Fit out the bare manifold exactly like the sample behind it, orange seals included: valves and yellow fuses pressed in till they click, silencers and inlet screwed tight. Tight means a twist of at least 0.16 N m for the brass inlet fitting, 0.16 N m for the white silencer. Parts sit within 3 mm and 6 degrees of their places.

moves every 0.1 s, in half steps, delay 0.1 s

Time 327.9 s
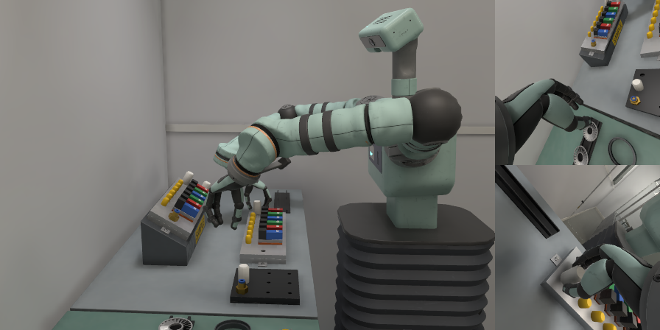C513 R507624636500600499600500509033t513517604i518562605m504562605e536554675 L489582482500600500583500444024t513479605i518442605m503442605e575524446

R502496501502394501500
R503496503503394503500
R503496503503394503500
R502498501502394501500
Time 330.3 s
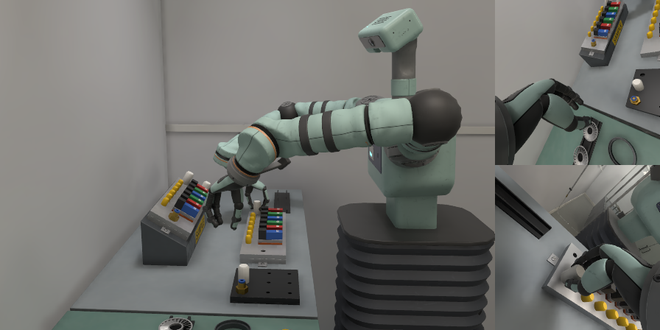C513 R506624636500600501592500461019t513525604i518557605m503554605e539552679 L489582482500600500583500444024t513479605i518442605m503442605e575524446

R505496503498604500500t502514496
R505496503499604502500e558490560
R505496503500604502500t503516495i498489497
R504496501500604500500t503517495
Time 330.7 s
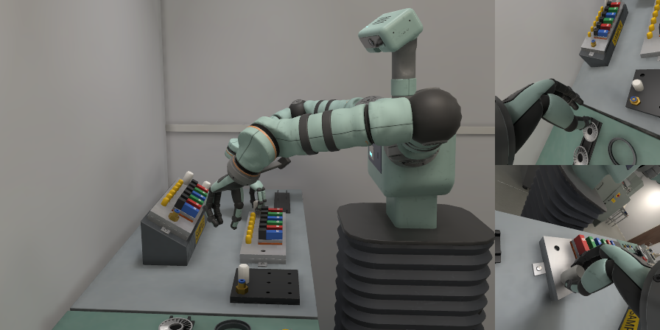C513 R507624636500600501545501411019t513524604i519556605m503554605e548551689 L489582482500600500583500444024t513479605i518442605m503442605e575524446

R504496501499606502500e558470544
R504498501499604502500m500496498
R504496501499584502500
R504496499499562502500t501516495e509458502
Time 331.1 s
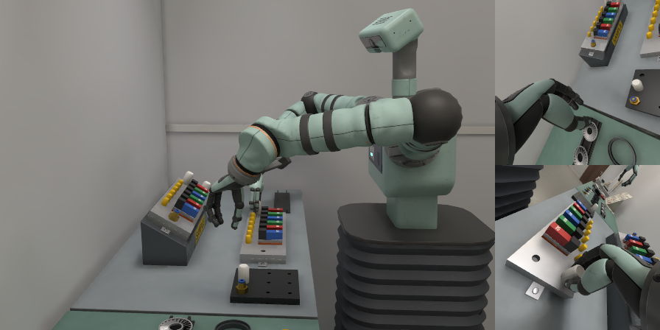C513 R507624636501600501469501405018t514525604i518557605m503554605e559544698 L489582482500600500583500444024t513479605i518442605m503442605e575525446

R504498499500550502500e489448488
R504496499500546500500
R505498497500550498500e514512509 Le498502500
R505498497500562500500e533562525
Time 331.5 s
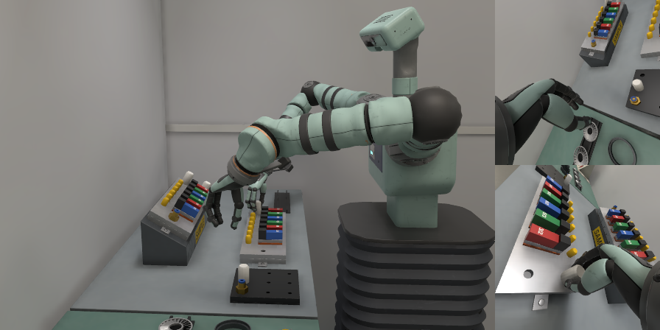C513 R507624636501600501431501427019t512524604i518556605m503554605e561537698 L489582482500600500583500444024t513479605i518442605m503442605e575524446

R504496499500572502500
R502496501500582502500
R502496500500594502500
R500496500500604502500
